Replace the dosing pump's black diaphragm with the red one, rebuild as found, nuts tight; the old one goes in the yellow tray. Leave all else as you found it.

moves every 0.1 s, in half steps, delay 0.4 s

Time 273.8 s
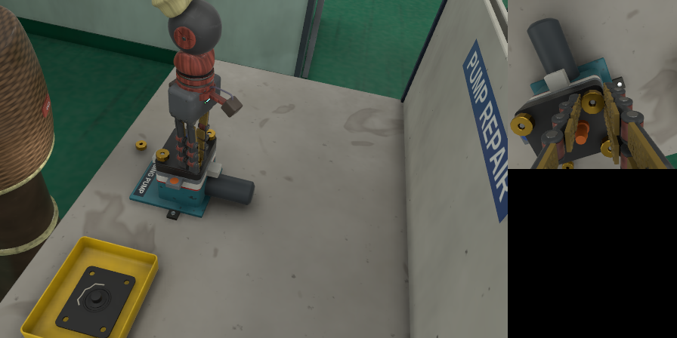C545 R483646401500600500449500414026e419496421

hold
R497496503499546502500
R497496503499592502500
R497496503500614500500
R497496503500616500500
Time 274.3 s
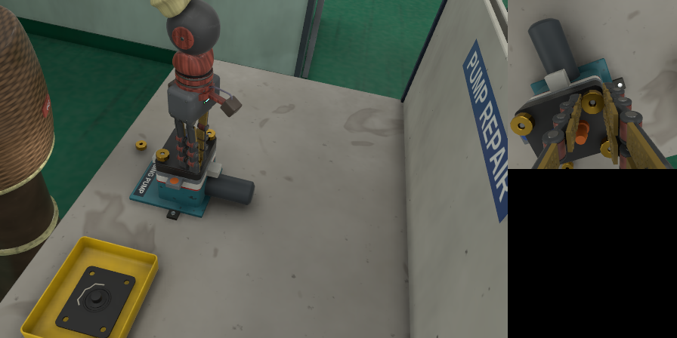C545 R483646401501600500449501414025e419495420

R497496503500616500500
R497496503500618500500
R497496503502618501500
R497496503502616501500
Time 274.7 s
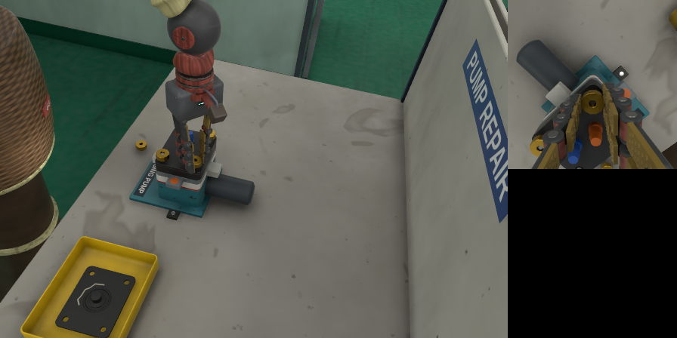C545 R483646401501600500408501460025e419495421

R497496503502616501500
R497496503499616502500
R497496503500618500500
R497496503502618501500
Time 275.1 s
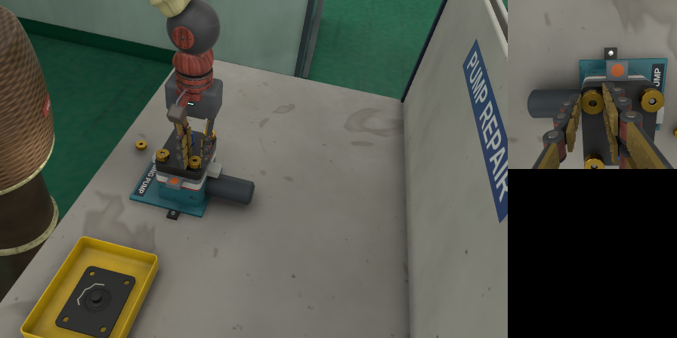C545 R483646400501600500405501531025e419495421

R497496503502616501500
R499496504500616500500
R499496504500616500500
R499496504500616500500
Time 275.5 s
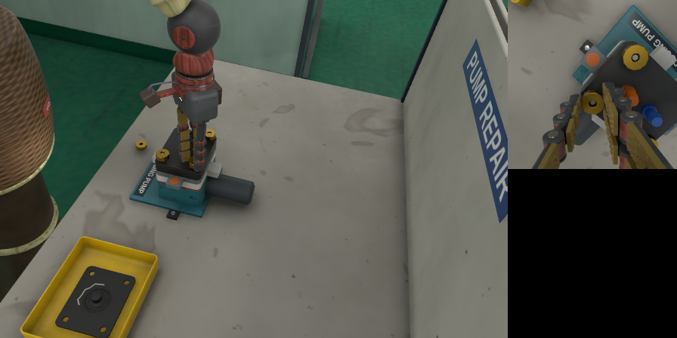C545 R483646400500600499459501591025e419495421

R499496502500614500500
R499496502500614500500
R497496501500616500500
R497496501500616500500
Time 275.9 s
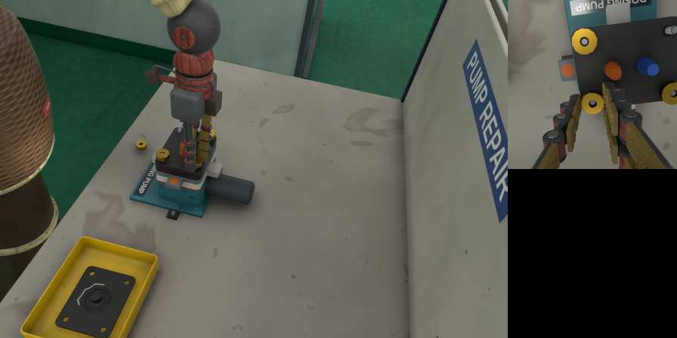C545 R483646401500600500541500591025e420495421

R497496501500614500500
R497496501500614500500
R497496501500616500500
R497496501500616500500
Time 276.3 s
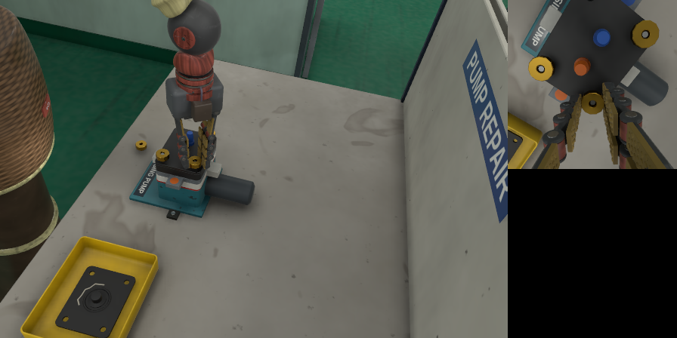C545 R483646401500600500598500521025e420495421

R497496501500616500500
R497496501500614500500
R497496501500614500500
R497496501500608500510
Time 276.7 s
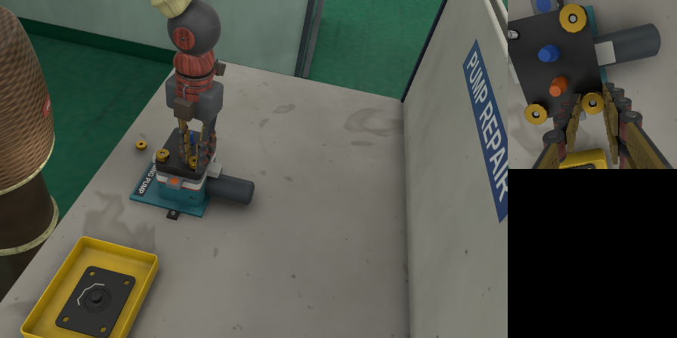C545 R483646401500600500581500442025e420495420

R497496501500570500507
hold
hold
hold
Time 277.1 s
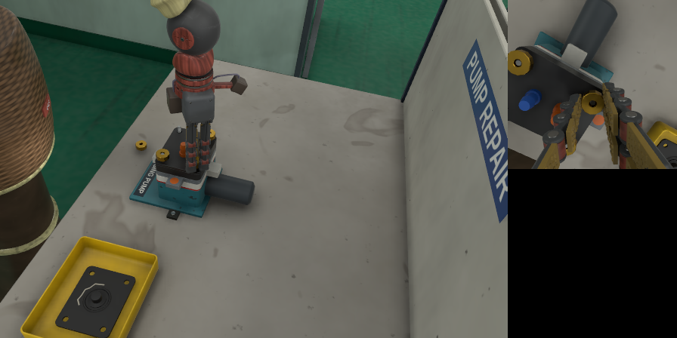C545 R483647401501600500512500401025e419495420

hold
hold
hold
R497496503500454500500
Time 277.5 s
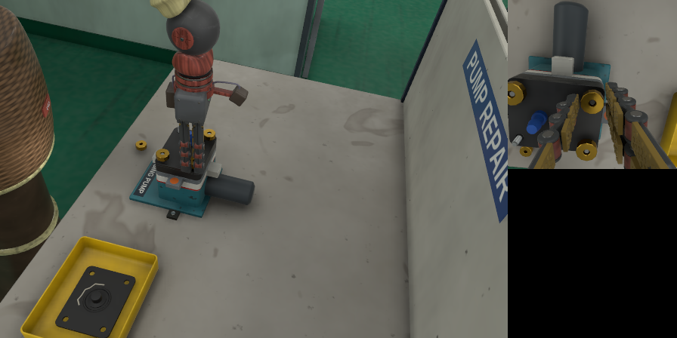C545 R483646401501600500492500400032e419495420

R497496503500408500500
R497496501500386500500
R497498501500386500500
R497498501500386500500
R497496501500386500500
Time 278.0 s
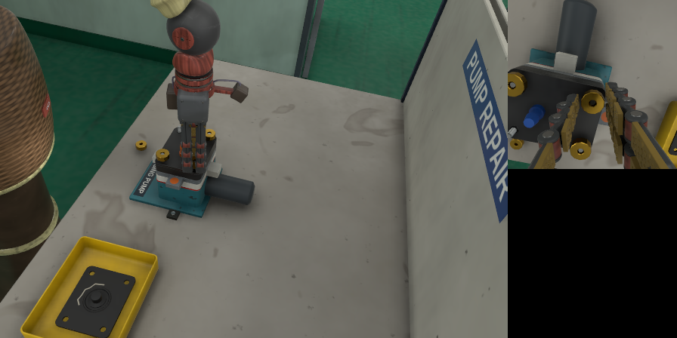C545 R483646401500600500523500403032e420495420

R497496501501384498500
R497496501501384498500
R497496501498386499500
R497496501498386499500
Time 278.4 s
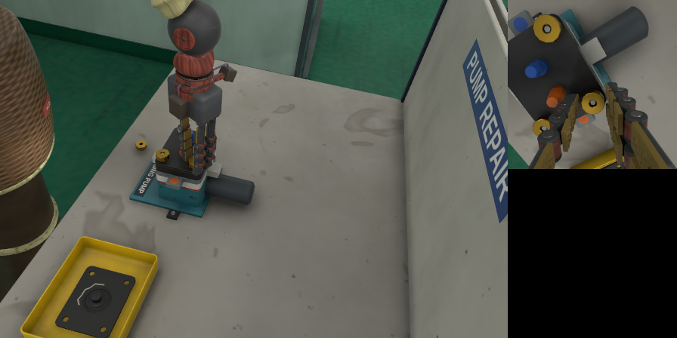C545 R483647401500600500587500451032e420496420

R497496503500384500500
R497496503500384500500
R499496502500386500500
R497498501500386500500
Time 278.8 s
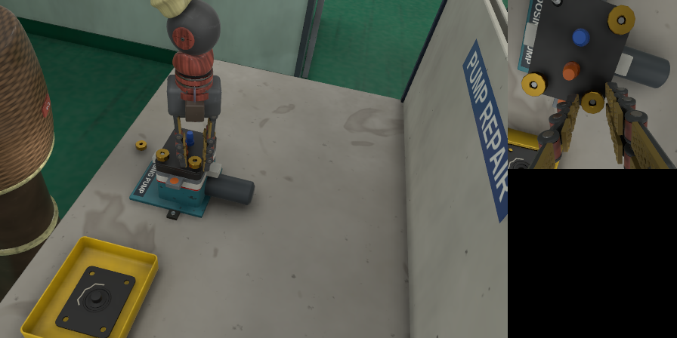C545 R483646401500600500595500532032e419495421

R497498501500386500500
R497496501500384500500
R499496502500384500500
R497496501500384500500
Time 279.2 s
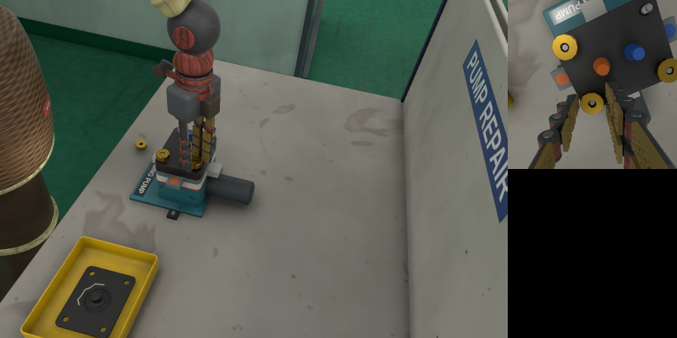C545 R483647401500600500540500592032e420495421

R497496501501386498500
R497496501501386498500
R497496503500386500500
R499496502498384499500
